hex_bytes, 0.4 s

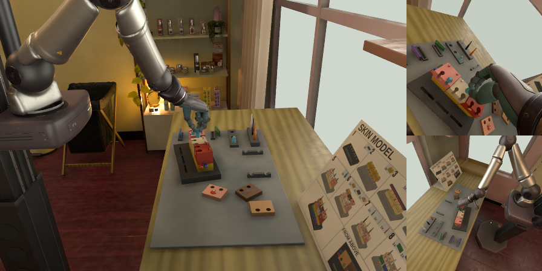R -38 459 1017, 5 100 3, 89 -6 45, 2, tips 15 37 123, 23 54 125, 5 55 125, -10 43 56, -22 42 51. Base. Camera 615, -2 43 90, 100 4 0

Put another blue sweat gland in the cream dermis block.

7E97D48987FF80080AFFF800800800800800800800800800800800800800800800800800800
